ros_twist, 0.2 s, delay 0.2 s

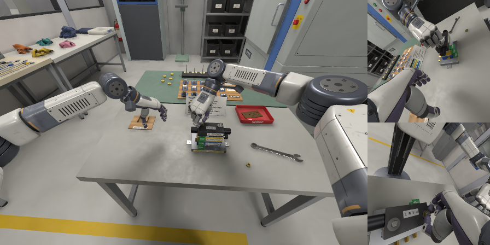R 560 -96 123, 0 -1 -100, -69 72 -1, 4, tips 18 32 106, 19 60 109, 7 44 68, -10 40 60, -21 40 54. L 576 103 129, 0 -1 -100, -49 87 -1, 71, tips 15 -4 125, 21 -89 126, 4 -89 126, -12 -90 122, -28 -92 108. Base. Head -2 43. Camera 132 -3 533, 73 -3 -68, -4 -100 0

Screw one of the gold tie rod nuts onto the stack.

right_twist: {linear: {x: 0.003, y: -0.005, z: -0.001}, angular: {x: 0.01, y: -0.01, z: -2.03}}
right_gripper: {position: 0.000}
right_thumb: {thumb_x: -0.001, thumb_y: -0.010, thumb_z: 0.003}
right_index: {index_x: -0.002, index_y: 0.005, index_z: 0.002}
right_middle: {middle_x: 0.000, middle_y: 0.000, middle_z: -0.007}
right_ring: {ring_x: 0.000, ring_y: 0.000, ring_z: 0.000}
right_little: {little_x: -0.002, little_y: 0.005, little_z: -0.003}
left_twist: {linear: {x: 0.000, y: 0.000, z: 0.000}, angular: {x: 0.00, y: 0.00, z: 0.00}}
left_gripper: {position: 0.071}
left_thumb: {thumb_x: 0.000, thumb_y: 0.000, thumb_z: 0.000}
left_index: {index_x: 0.000, index_y: 0.000, index_z: 0.000}
left_middle: {middle_x: 0.000, middle_y: 0.000, middle_z: 0.000}
left_ring: {ring_x: 0.000, ring_y: 0.000, ring_z: 0.000}
left_little: {little_x: 0.000, little_y: 0.000, little_z: 0.000}
cmd_vel: {linear: {x: 0.000, y: 0.000}, angular: {z: 0.00}}
head: {pan: 0.00, tilt: 0.00}
